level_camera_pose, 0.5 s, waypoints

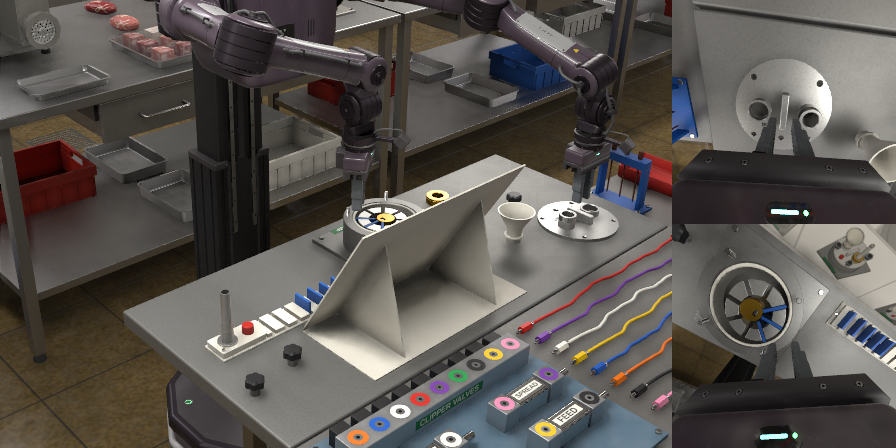R 57 886 1693, 0 100 0, -18 0 -98, 21. L 554 943 1846, 0 100 0, -73 0 -69, 21. Base. Camera 1013, 1 49 87, 100 -1 0
R514721673500600500482500402021 L639736712500600500427500431021 B500500500

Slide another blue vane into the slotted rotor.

R493730631500600500437500422020 L639736711500600500427500431021
